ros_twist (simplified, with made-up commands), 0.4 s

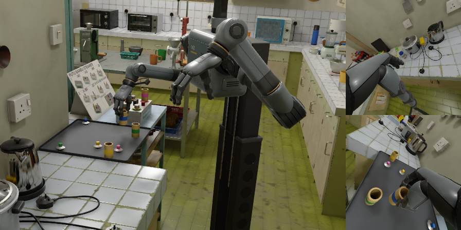R 354 -358 126, 0 1 -100, 81 59 1, 32, tips 17 21 123, 26 69 125, 6 71 124, -13 41 59. L 382 471 457, 0 0 -100, -100 0 0, 96, tips 17 13 122, 29 -106 123, 6 -107 125, -18 -107 121. Base. Camera 879 1476 791, -38 -87 -33, -92 38 5

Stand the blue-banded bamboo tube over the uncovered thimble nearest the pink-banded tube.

right_twist: {linear: {x: -0.013, y: -0.217, z: 0.086}, angular: {x: 0.00, y: 0.02, z: -0.68}}
right_gripper: {position: 0.017}
right_thumb: {thumb_x: 0.000, thumb_y: 0.000, thumb_z: 0.000}
right_index: {index_x: 0.000, index_y: 0.000, index_z: 0.000}
right_middle: {middle_x: 0.000, middle_y: 0.000, middle_z: 0.000}
right_ring: {ring_x: 0.000, ring_y: 0.003, ring_z: -0.004}
left_twist: {linear: {x: 0.000, y: 0.000, z: 0.000}, angular: {x: 0.00, y: 0.00, z: 0.00}}
left_gripper: {position: 0.096}
left_thumb: {thumb_x: 0.000, thumb_y: 0.000, thumb_z: 0.000}
left_index: {index_x: 0.000, index_y: 0.000, index_z: 0.000}
left_middle: {middle_x: 0.000, middle_y: 0.000, middle_z: 0.000}
left_ring: {ring_x: 0.000, ring_y: 0.000, ring_z: 0.000}
cmd_vel: {linear: {x: 0.000, y: 0.000}, angular: {z: 0.000}}
